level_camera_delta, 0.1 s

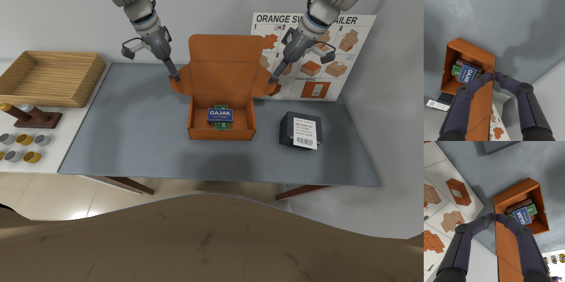R 193 341 393, -17 98 12, -56 0 -83, 0, tips 0 -6 146, 0 8 146. L -117 341 404, 17 98 11, -49 -1 87, 0, tips 0 6 146, 0 -8 146. Base. Head 3 63. Camera 1339, 0 89 45, 100 0 0

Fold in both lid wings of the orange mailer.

R486500487500538500500t500510494i500486493 L514500486500462499500t500490494i500514493 B500500500
